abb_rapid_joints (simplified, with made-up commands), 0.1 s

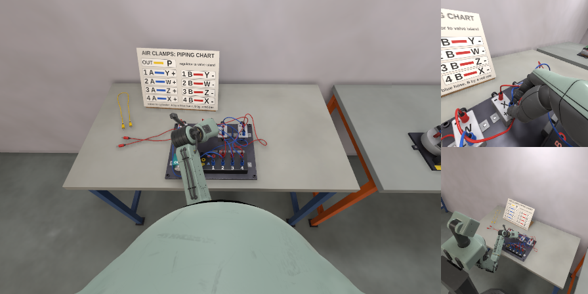R joints -16 11 103 -31 -77 81, 682 84 82, 43 24 -87, 53 -85 3, 0, tips 20 44 149, 21 70 151, 9 55 76, -13 52 67. Torso joints 703. Base. Head 0 56. Camera 101 0 811, 56 0 -83, 0 -100 0
MoveAbsJ [-16.5,11.2,102.7,-30.6,-77.5,80.9], v10, fine, tool0;
g_MoveTo 0.0;
Set_thumb [19.5,43.6,149.0];
Set_index [21.2,70.4,151.1];
Set_middle [8.5,54.6,75.7];
Set_ring [-13.4,52.1,67.2];
Set_torso [703.2];
Set_base [0.0,0.0,0.0];
Set_head [0.1,56.0];

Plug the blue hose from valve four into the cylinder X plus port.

MoveAbsJ [-16.4,11.2,102.3,-30.6,-77.2,81.2], v30, fine, tool0;
Set_thumb [20.5,55.8,145.2];
Set_index [23.2,57.8,147.1];
Set_middle [8.5,54.5,75.8];
Set_ring [-13.4,52.2,67.2];
